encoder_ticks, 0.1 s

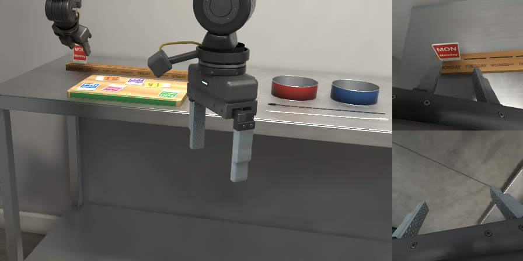R joints -44 130 22 113 -53 15 141, 448 -452 134, 0 0 -100, 0 100 0, 110. L joints 97 65 -119 100 -69 -47 -20, 529 625 84, 40 61 -69, 65 -71 -26, 53. Torso joints 748. Base. Camera 124 -1000 400, 44 83 -34, 89 -45 4
1549,3529,2295,3338,1450,2214,3654,110,3156,2792,698,3187,1267,1510,1824,53,748,0,0,2048

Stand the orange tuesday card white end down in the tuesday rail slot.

1549,3528,2295,3338,1450,2214,3653,110,3199,2695,688,3141,1156,1694,1755,61,748,0,0,2048
